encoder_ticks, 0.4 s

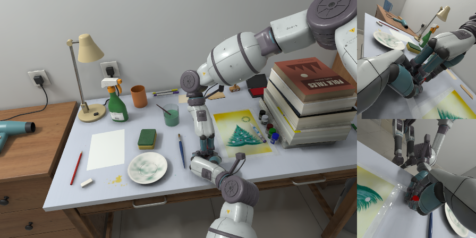R joints -24 136 30 87 -26 74 54, 692 -339 44, 2 1 -100, -68 73 -1, 12, tips 32 41 153, 33 78 155, 8 68 152. L joints 63 -1 -61 104 -26 -67 123, 686 -333 14, 45 -78 -43, -87 -50 0, 11, tips 23 -35 153, 24 -76 155, 9 -56 78. Torso joints 284. Camera 327 188 713, 53 -57 -63, -77 -63 -8
1777,3597,2394,3038,1753,2887,2666,12,32,41,153,33,78,155,8,68,152,2763,2036,1353,3235,1755,1281,3442,11,23,-35,153,24,-76,155,9,-56,78,284

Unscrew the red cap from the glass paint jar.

1747,3609,2434,3022,1703,2945,2607,0,19,68,142,31,60,149,8,65,150,2763,2037,1353,3234,1759,1286,3441,0,25,-63,143,29,-47,143,9,-56,79,285
